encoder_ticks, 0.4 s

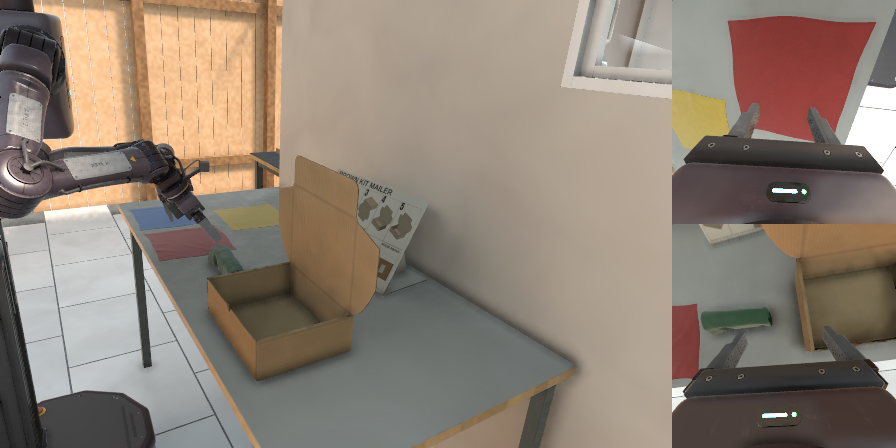R joints -17 52 -16 129 -32 -59 80, 415 -225 1006, 56 0 -83, 0 -100 0, 110. L joints -13 4 -7 107 -4 -79 -78, 429 193 906, 24 0 -97, -97 0 -24, 70. Torso joints 904. Base. Camera 131 -1381 1461, 46 82 -34, 88 -47 6
1860,2639,1870,3519,1688,1375,2958,110,1896,2098,1972,3267,1997,1146,1165,70,904,0,0,2048

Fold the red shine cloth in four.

1859,2639,1872,3517,1686,1377,2959,110,1898,2100,1969,3265,1999,1145,1167,70,904,-25,107,2048
